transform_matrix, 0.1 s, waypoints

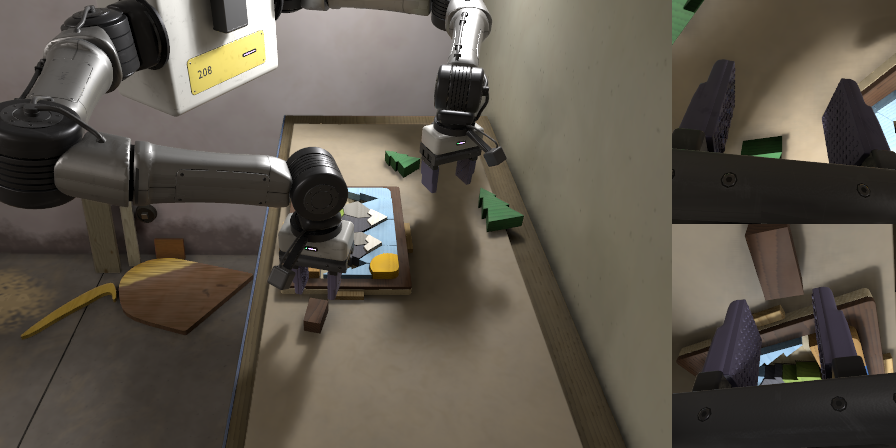R 526 -280 72, 0 0 -100, -92 -38 0, 38. L 551 70 80, 0 0 -100, -51 -86 0, 61. Base. Camera 915 -758 653, -47 64 -61, 80 60 0
right matrix: 0.384 -0.923 0.000 0.526 -0.923 -0.384 0.000 -0.280 0.000 0.000 -1.000 0.072; gripper: 0.038
left matrix: 0.860 -0.511 0.001 0.551 -0.511 -0.860 -0.005 0.070 0.003 0.004 -1.000 0.080; gripper: 0.061
base: 0.000 0.000 0.000

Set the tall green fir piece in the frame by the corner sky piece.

right matrix: 0.385 -0.923 0.004 0.526 -0.923 -0.385 -0.001 -0.280 0.002 -0.003 -1.000 0.073
left matrix: 0.779 -0.627 0.002 0.597 -0.627 -0.779 -0.006 0.133 0.005 0.003 -1.000 0.073
